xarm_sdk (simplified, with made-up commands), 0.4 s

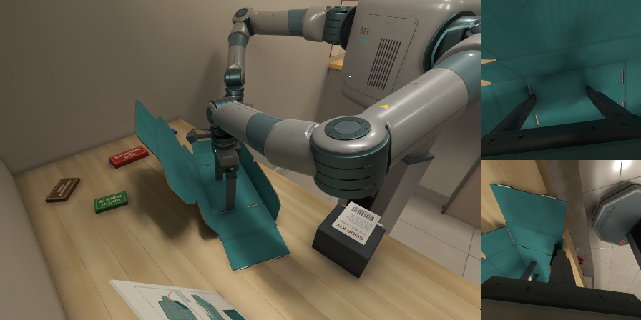R 469 -200 913, 16 57 -80, -98 1 -19, 0. L 578 18 895, 1 0 -100, -3 -100 0, 127. Base. Camera 727 564 1405, -28 -77 -57, -94 33 2
right.set_servo_cartesian([468.7, -199.9, 912.8, -166.6, 34.5, -82.9])
right.set_gripper_position(0)
left.set_servo_cartesian([577.7, 17.9, 894.9, -180.0, -0.5, -1.8])
left.set_gripper_position(844)
base.move(0.0, 0.0, 0.0)

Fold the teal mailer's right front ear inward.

right.set_servo_cartesian([514.4, -154.9, 920.9, -180.0, 35.0, -90.8])
right.set_gripper_position(3)
left.set_servo_cartesian([576.2, 18.5, 885.8, -180.0, 0.0, -2.0])
left.set_gripper_position(846)
base.move(0.1, 0.0, 0.0)
